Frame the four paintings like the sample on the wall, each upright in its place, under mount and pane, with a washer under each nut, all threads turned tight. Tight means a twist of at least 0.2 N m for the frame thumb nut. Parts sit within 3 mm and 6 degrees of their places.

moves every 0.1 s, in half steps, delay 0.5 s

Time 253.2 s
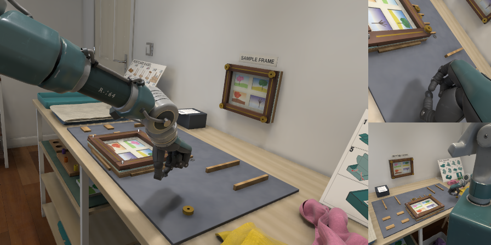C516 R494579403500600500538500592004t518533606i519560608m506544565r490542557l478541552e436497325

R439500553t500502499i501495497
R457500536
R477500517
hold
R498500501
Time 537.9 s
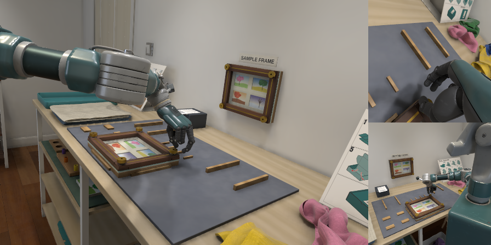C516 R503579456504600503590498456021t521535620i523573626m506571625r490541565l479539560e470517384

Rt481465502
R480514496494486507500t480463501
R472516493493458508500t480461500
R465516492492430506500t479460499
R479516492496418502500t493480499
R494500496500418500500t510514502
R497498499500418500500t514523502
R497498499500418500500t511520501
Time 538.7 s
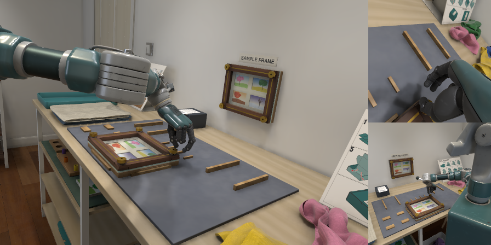C516 R503579456502600502592499461024t515531622i523571625m506571625r490540566l479539560e470517384

R496496500500418500500
R496496497502418499500t502504500
R496498497502418499500
R499500498502428499500t501501500
R498498501502458499500
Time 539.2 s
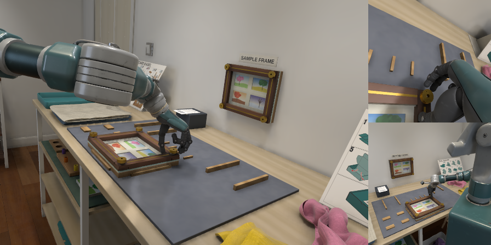C516 R499581455500600499595500530039t511516625i523571625m506571625r490540566l479539560e467515368

hold
hold
R497498499
hold
Rt500504500i500497500m500496500
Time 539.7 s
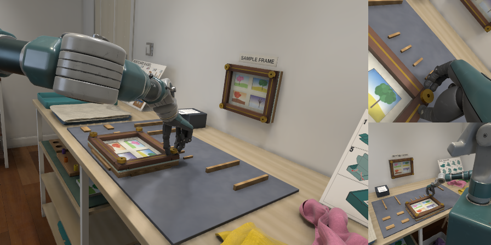C516 R499582455500600499556500583033t515523624i523571625m506571625r490540566l479539560e464512358

R496500500t500510500i500492500m500491500
R493500499t500502500i500499501m500499500
Rt501509498i500496500m500496499r500501499l500500499
R496500500t502518494i499493498m499492497r500500497l500500497
Rt503526490i499487496m499486495l501500497
Rr500500497
Rt501518494i499493498m500489496r500500497l501501498
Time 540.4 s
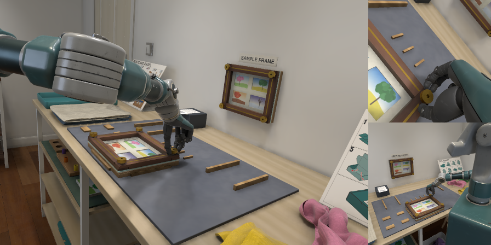C516 R499581455500600500554500584025t515527625i523568625m506567625r490540566l479539560e464512358

Rt500515496i499496499m500491497r500500497l501500498
R497498499500502500500t501517494i499494498m500490496r500500497l500500498
R497498499500512500500t501519493r500500497l500500498
R500498500500524500500t501520493i499493498m500488496l500500498
R500498500500530500500r500501498l500501498
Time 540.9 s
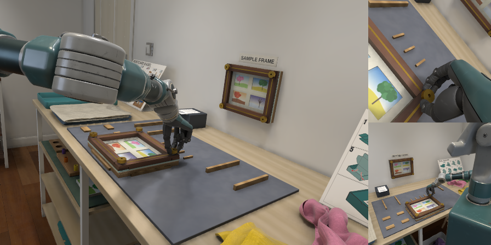C516 R498582455500600499554500584016t516533623i523562624m506565625r490540563l479539557e464512358

R500498500500530500500t502521493i499493498r500501498l500501498
R500500500500530500500t504524491i499492498m499486494
R499500498500528500500t505527489i499491497m499484493r499501499l500501499
Rt507529488m499483493l500501499
R501498497499506498500m498482492r499501499
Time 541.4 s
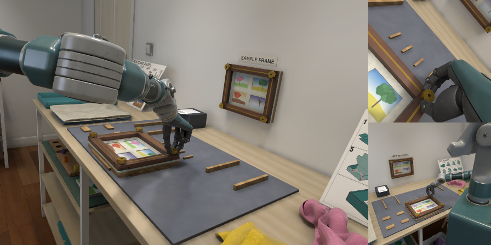C516 R498582455500600499561500579016t515532624i523562624m506565625r490540559l479540554e464512358

Ri498492497r500502499
Rt509529488
hold
hold
R501500497500518500500
